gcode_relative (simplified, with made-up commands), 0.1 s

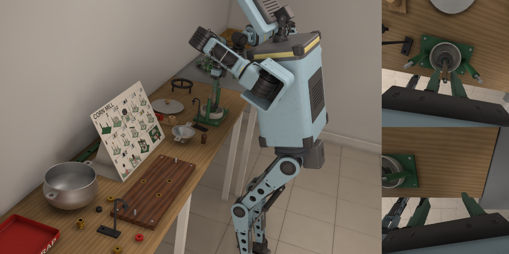R 375 -302 177, -3 -1 -100, 38 -93 0, 76. L 381 -62 162, 0 0 -100, 14 -99 0, 26. Base. Camera -421 1863 1020, 38 -80 -47, -87 -48 10

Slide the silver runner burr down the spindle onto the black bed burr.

T1 G91 G1 X11.6 Y14.4 Z-4.3 A-0.5 B1.3 C-6.3 S76.4
T2 G91 G1 X0.3 Y0.0 Z9.6
